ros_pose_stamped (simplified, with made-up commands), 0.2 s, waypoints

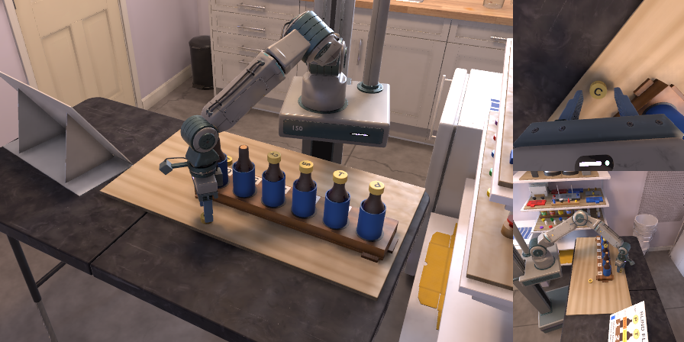R 631 -232 48, 0 0 -100, -88 -48 0, 55. Base. Camera 1541 107 851, -79 -18 -58, -21 98 -1
pose: {position: {x: 0.6308, y: -0.2321, z: 0.0476}, orientation: {x: 0.859, y: -0.512, z: 0.000, w: 0.001}}
gripper: {position: 0.0548}
base: {forward: 0.0000, left: 0.0000, turn_left: 0.000}

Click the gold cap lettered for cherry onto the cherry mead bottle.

pose: {position: {x: 0.6309, y: -0.2321, z: 0.0304}, orientation: {x: 0.859, y: -0.512, z: 0.000, w: 0.001}}
